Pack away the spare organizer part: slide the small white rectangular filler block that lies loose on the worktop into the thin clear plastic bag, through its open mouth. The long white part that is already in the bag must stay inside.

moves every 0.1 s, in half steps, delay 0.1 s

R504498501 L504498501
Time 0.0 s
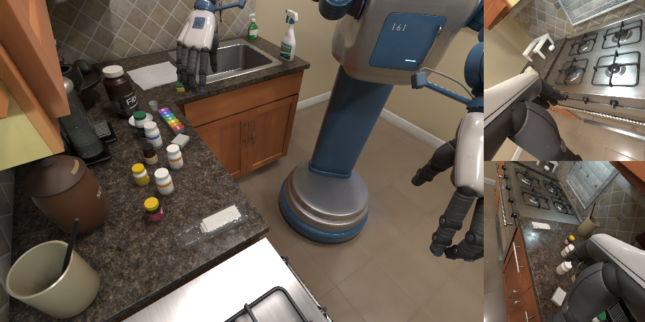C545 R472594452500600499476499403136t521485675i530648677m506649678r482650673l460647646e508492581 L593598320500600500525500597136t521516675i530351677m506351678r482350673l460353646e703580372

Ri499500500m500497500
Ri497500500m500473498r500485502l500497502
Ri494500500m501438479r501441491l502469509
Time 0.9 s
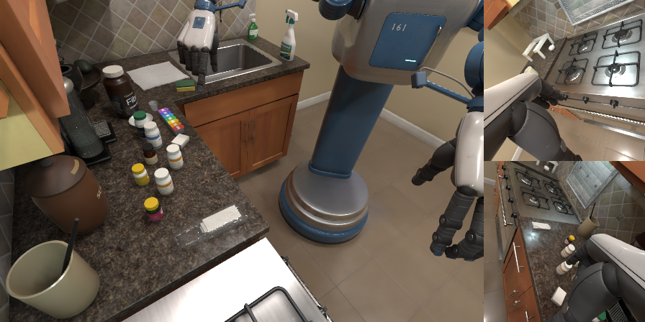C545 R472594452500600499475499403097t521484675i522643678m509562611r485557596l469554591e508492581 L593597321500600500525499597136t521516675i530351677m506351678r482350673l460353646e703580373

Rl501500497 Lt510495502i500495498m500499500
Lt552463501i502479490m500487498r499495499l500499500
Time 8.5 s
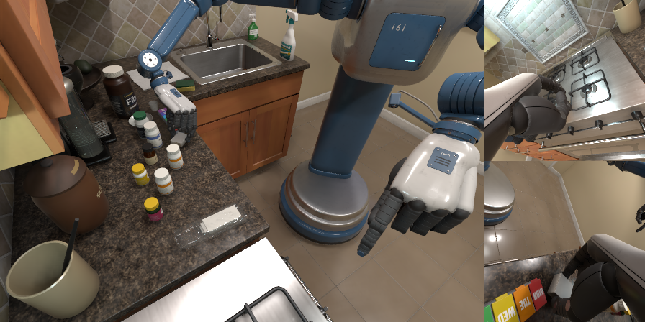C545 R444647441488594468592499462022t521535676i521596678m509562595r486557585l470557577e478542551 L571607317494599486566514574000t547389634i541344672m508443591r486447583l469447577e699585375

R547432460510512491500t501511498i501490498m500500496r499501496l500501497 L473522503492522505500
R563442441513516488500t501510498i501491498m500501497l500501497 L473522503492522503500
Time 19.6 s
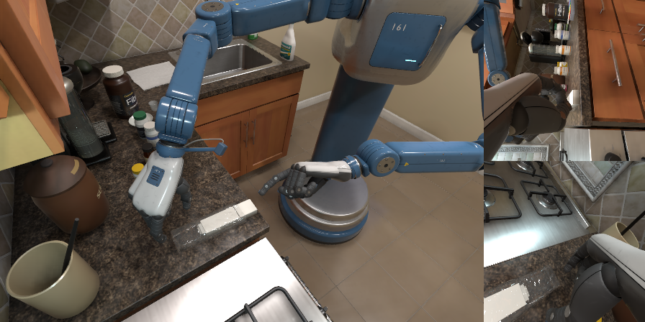C545 R457641339503600507454507412055t521514677i521619678m509562606r486557594l470556585e481559472 L535647354448563443584526452000t547389634i541344672m508443591r486447583l469447577e700611388

R514532508497500501500 L494536498
R523518513 L494528498
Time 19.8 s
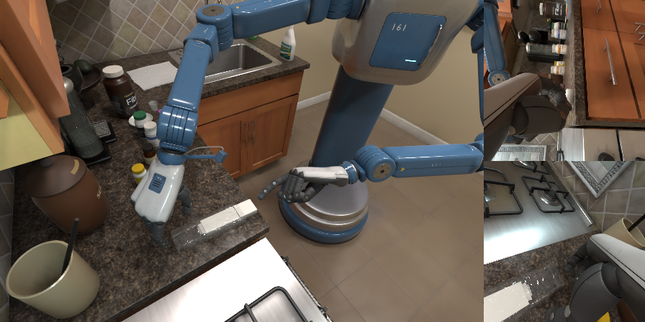C545 R457647340503600506454507412055t521514677i521619678m509562606r486557594l470556585e481561473 L534653353448563442584525451000t547389634i541344672m508443591r486447583l469447577e699612389

R527506514 L492518499
R523500513 L491508496
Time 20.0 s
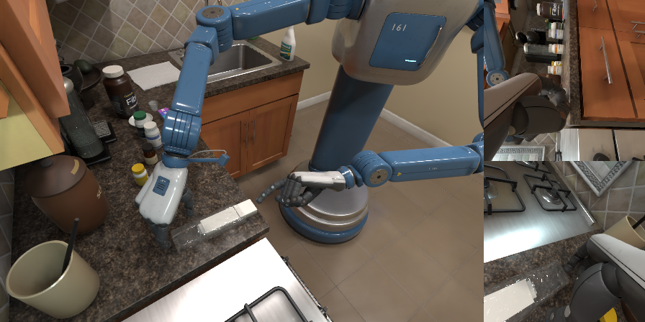C545 R460648341503600506454506411055t521514677i521619678m509562606r486557594l470556585e481561475 L533655352447563442584526452000t547389634i541344672m508443591r486447583l469447577e698612389

L489502496
L491500495
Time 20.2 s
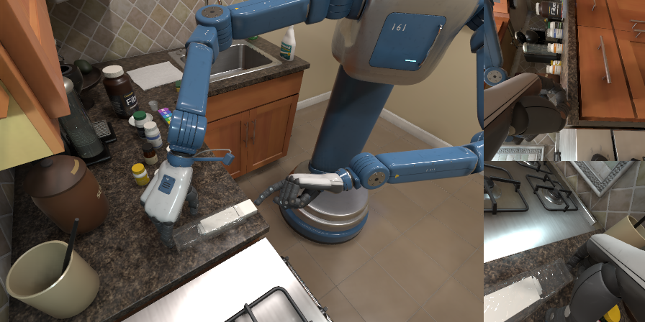C545 R461648342503600505454506411055t521514677i521619678m509562606r486557594l470556585e480561475 L532656352447563442584526451000t547389634i541344672m508443591r486447583l469447577e696611389

L491498496
L491496496
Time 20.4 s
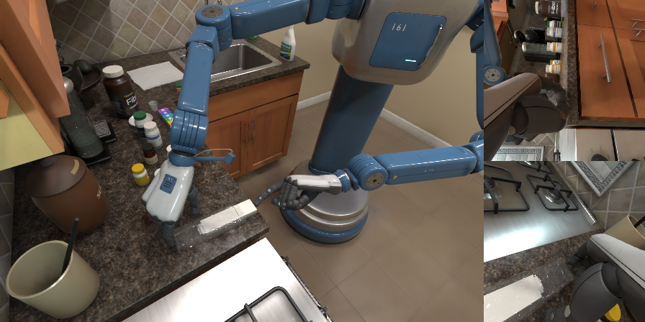C545 R461649342503600506454506411055t521514677i521619678m509562606r486557594l470556585e480561475 L531656351448563442584525451000t547389634i541344672m508443591r486447583l469447577e695610388

L493494497
L493494497
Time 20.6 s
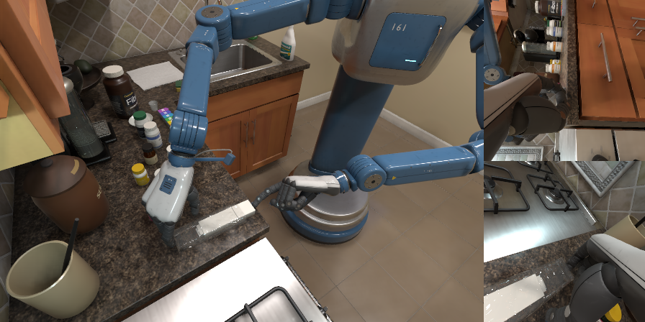C545 R461649342503600506454506411055t521514677i521619678m509562606r486557594l470556585e480561475 L529656350447563442584526451000t547389634i541344672m508443591r486447583l469447577e694610388

L493496497
L493498497
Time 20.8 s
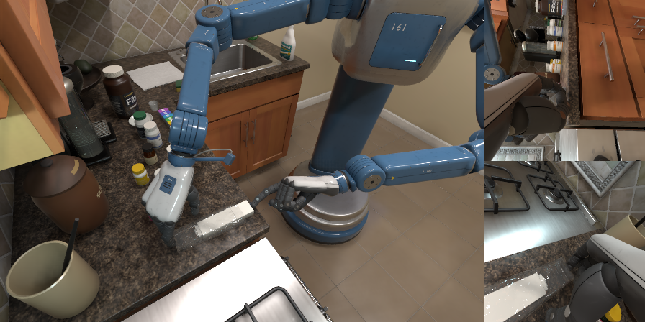C545 R461649342503600506454506411055t521514677i521619678m509562606r486557594l470556585e480561475 L529656350447563442584526451000t547389634i541344672m508443591r486447583l469447577e692609388

R504496501 L493498497
L492496499
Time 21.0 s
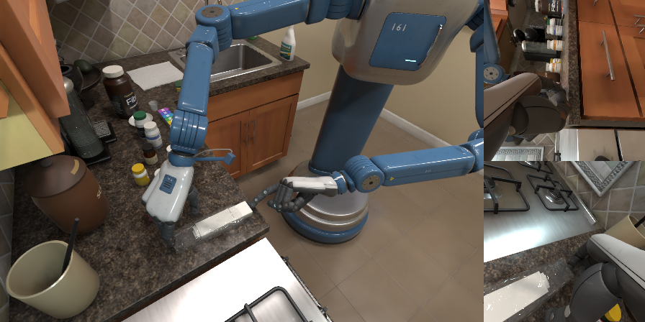C545 R461649342503600506454506411055t521514677i521619678m509562606r486557594l470556585e480561475 L528656349448563443584525451000t547389634i541344672m508443591r486447583l469447577e691608387

L490496498
L491496496
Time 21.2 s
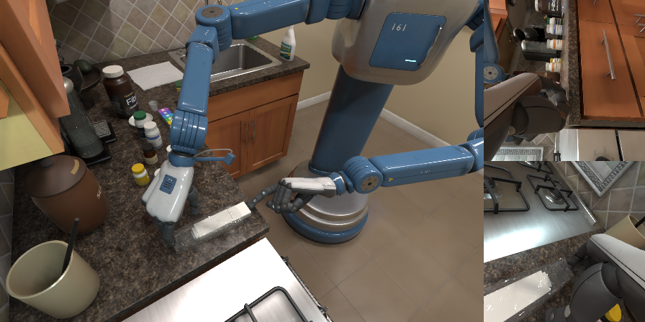C545 R461649342503600506454506411055t521514677i521619678m509562606r486557594l470556585e480561475 L526656349447563442584525451000t547389634i541344672m508443591r486447583l469447577e690607387

L493496497
L493498497
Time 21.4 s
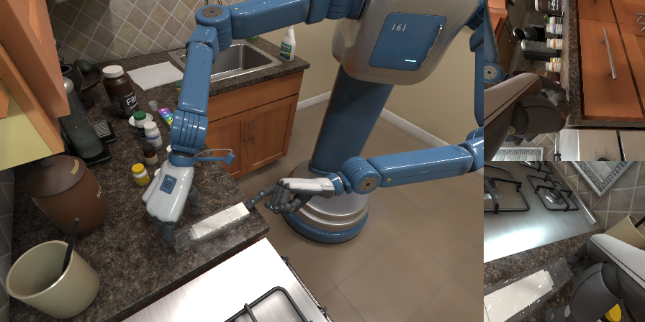C545 R461649342503600506454506411055t521514677i521619678m509562606r486557594l470556585e480561475 L525656348447563443584526451000t547389634i541344672m508443591r486447583l469447577e688606387

L493498497
L493496497
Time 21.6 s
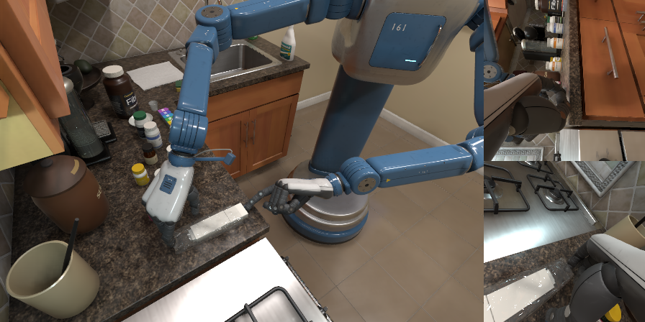C545 R461649342503600506454506411055t521514677i521619678m509562606r486557594l470556585e480561475 L524656347448563442584526451000t547389634i541344672m508443591r486447583l469447577e687605387

L492496499
L492496499
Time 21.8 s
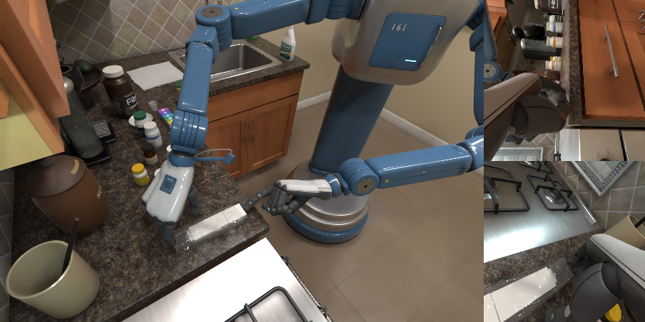C545 R461649342503600506454506411055t521514677i521619678m509562606r486557594l470556585e480561475 L523656347447563442584525451000t547389634i541344672m508443591r486447583l469447577e686604386

L492496499
L494496500
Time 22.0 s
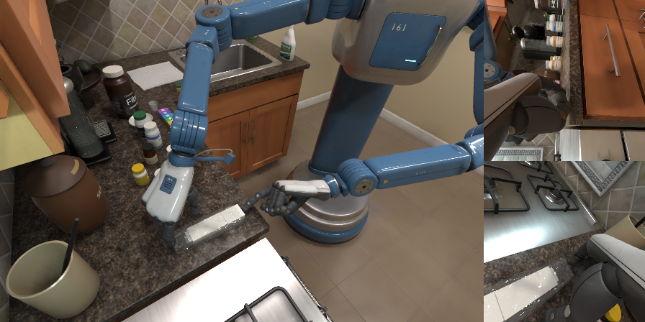C545 R461649342503600506454506411055t521514677i521619678m509562606r486557594l470556585e480561475 L522656346447563442584526451000t547389634i541344672m508443591r486447583l469447577e684603386

L497498501
hold
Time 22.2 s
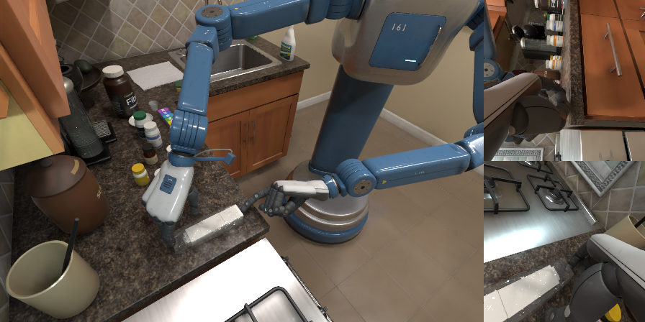C545 R461649342503600506454506411055t521514677i521619678m509562606r486557594l470556585e480561475 L521656346447563442584525451000t547389634i541344672m508443591r486447583l469447577e684602386

L503496503
hold
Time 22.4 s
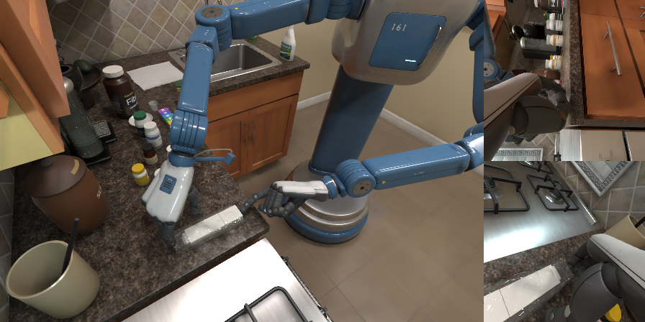C545 R461649342503600506454506411055t521514677i521619678m509562606r486557594l470556585e480561475 L521656346447563442584525451000t547389634i541344672m508443591r486447583l469447577e684602386

hold
hold
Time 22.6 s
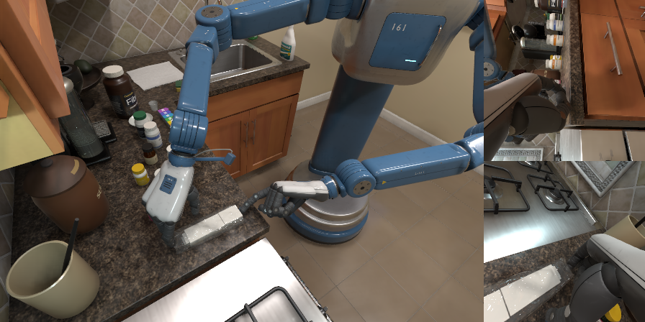C545 R461649342503600506454506411055t521514677i521619678m509562606r486557594l470556585e480561475 L521656345447563442584526451000t547389634i541344672m508443591r486447583l469447577e684602386

hold
hold
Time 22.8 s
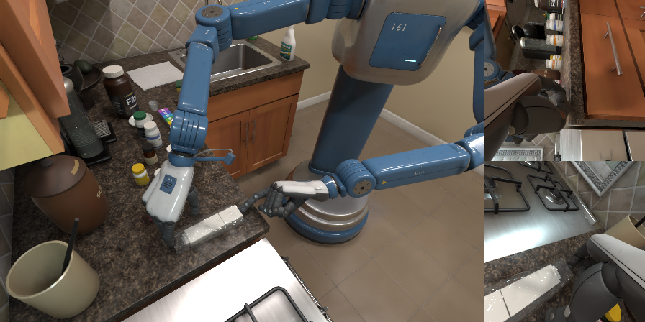C545 R461649342503600506454506411055t521514677i521619678m509562606r486557594l470556585e480561475 L521656345447563442584526451000t547389634i541344672m508443591r486447583l469447577e684602386

hold
hold
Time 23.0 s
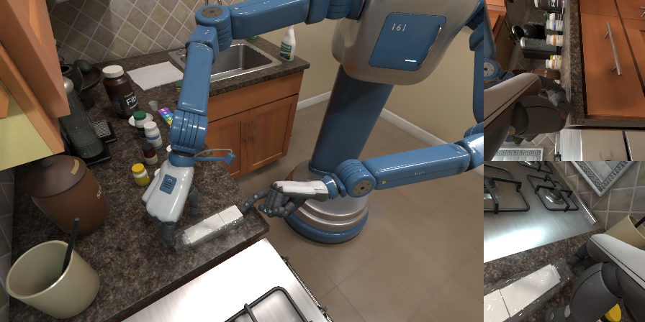C545 R461649342503600506454506411055t521514677i521619678m509562606r486557594l470556585e480561475 L521656345447563442584526451000t547389634i541344672m508443591r486447583l469447577e684602386

hold
hold
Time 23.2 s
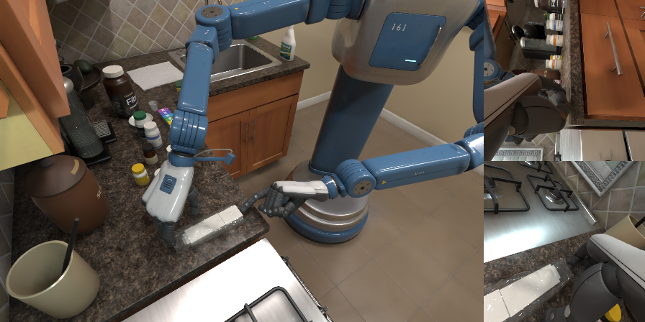C545 R461649342503600506454506411055t521514677i521619678m509562606r486557594l470556585e480561475 L521656345447563442584526451000t547389634i541344672m508443591r486447583l469447577e684602386

hold
hold
hold
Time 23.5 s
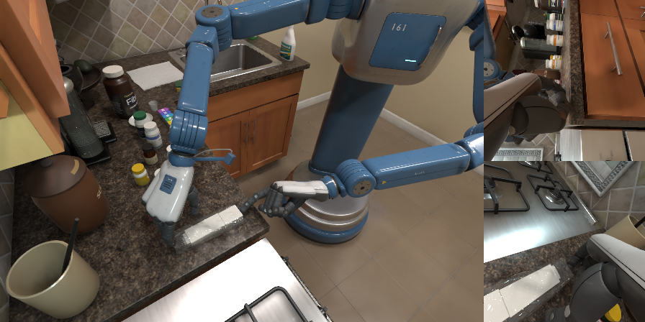C545 R461649342503600506454506411055t521514677i521619678m509562606r486557594l470556585e480561475 L521656345447563442584526451000t547389634i541344672m508443591r486447583l469447577e684602386

hold
hold
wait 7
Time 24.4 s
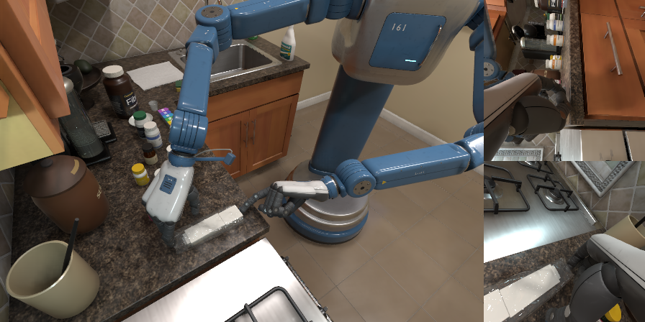C545 R461649342503600506454506411055t521514677i521619678m509562606r486557594l470556585e480561475 L521656345447563442584526451000t547389634i541344672m508443591r486447583l469447577e684602386

hold
hold
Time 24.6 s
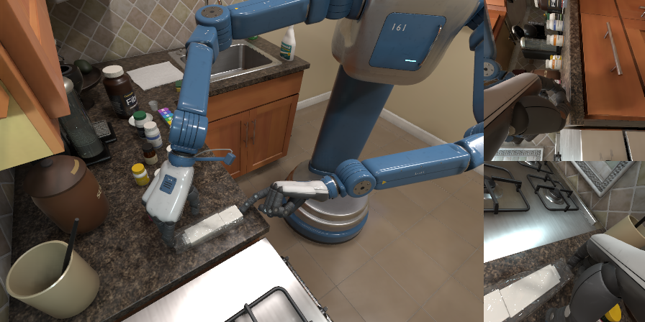C545 R461649342503600506454506411055t521514677i521619678m509562606r486557594l470556585e480561475 L521656345447563442584526451000t547389634i541344672m508443591r486447583l469447577e684602386

hold
hold
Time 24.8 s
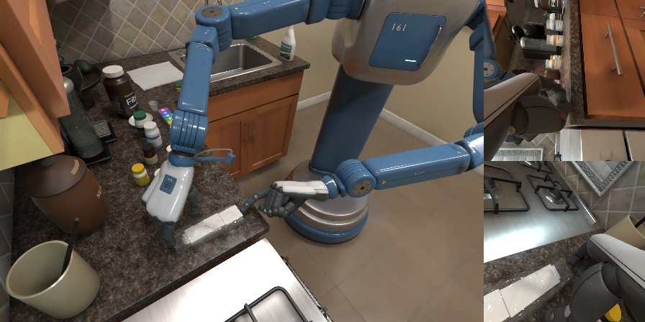C545 R461649342503600506454506411055t521514677i521619678m509562606r486557594l470556585e480561475 L521656345447563442584526451000t547389634i541344672m508443591r486447583l469447577e684602386

hold
hold
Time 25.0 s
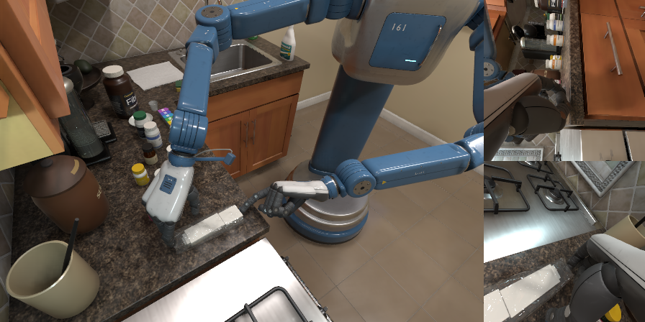C545 R461649342503600506454506411055t521514677i521619678m509562606r486557594l470556585e480561475 L521656345447563442584526451000t547389634i541344672m508443591r486447583l469447577e684602386

hold
hold
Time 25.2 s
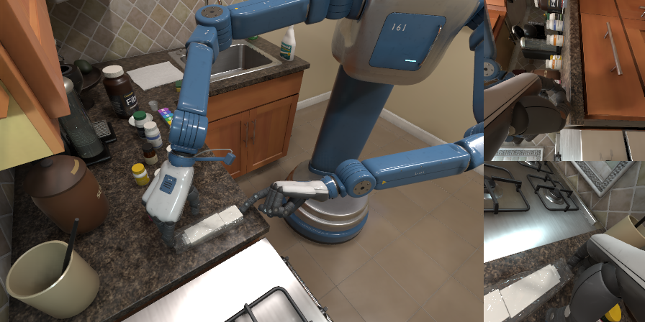C545 R461649342503600506454506411055t521514677i521619678m509562606r486557594l470556585e480561475 L521656345447563442584526451000t547389634i541344672m508443591r486447583l469447577e684602386

hold
hold
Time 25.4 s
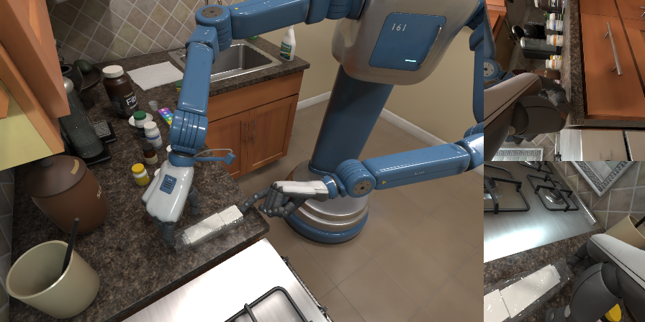C545 R461649342503600506454506411055t521514677i521619678m509562606r486557594l470556585e480561475 L521656345447563442584526451000t547389634i541344672m508443591r486447583l469447577e684602386

hold
hold
